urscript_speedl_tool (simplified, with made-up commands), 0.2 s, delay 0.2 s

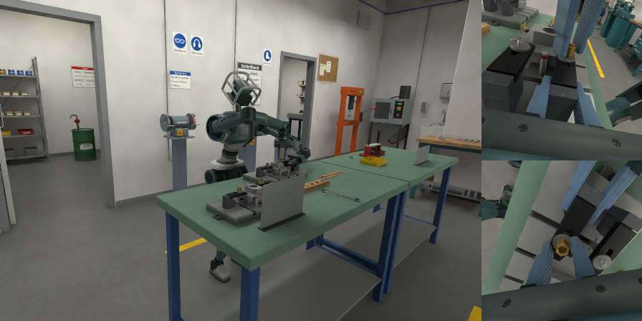R 280 389 1760, 0 100 0, 99 0 -13, 26. L 321 428 1794, -74 21 -64, -65 0 76, 30. Base. Camera 502, 1 23 97, 100 -3 0

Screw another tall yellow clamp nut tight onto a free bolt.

right: speedl(in_tool([0.000, 0.002, 0.000, 0.01, -0.02, -2.06]), a=5)
right: rq_move(195)
left: speedl(in_tool([0.000, 0.000, 0.000, 0.00, 0.00, 0.00]), a=5)
left: rq_move(255)
set_base([0.000, 0.000, 0.00])
